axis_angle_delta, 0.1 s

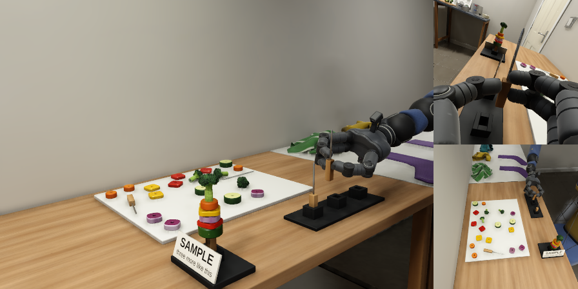R 533 -202 110, 41 89 -18, 89 -35 30, 7, tips 0 -17 158, 15 13 159, -15 13 160. Camera 291 642 349, 52 -82 -21, -85 -53 -4

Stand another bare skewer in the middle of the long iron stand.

position: -1.7 -0.9 -0.9; rotation: 0.93 0.36 -0.09 5.4; gripper: 0.0; thumb: 0.0 0.6 -0.3; index: 0.0 -0.3 -0.1; middle: 0.0 -0.7 -0.3
